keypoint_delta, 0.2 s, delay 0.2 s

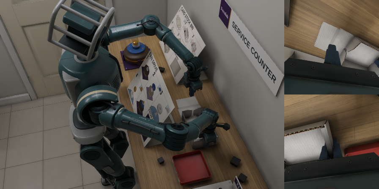R 245 1270 823, 1 100 -2, 20 -2 -98, 10. L 200 1199 1089, 0 100 -1, 41 0 -91, 0. Base. Camera 2153, -4 74 67, 100 5 0

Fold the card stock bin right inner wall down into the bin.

R500504503501501489499500498 L480532549495500499502500502 B500500500
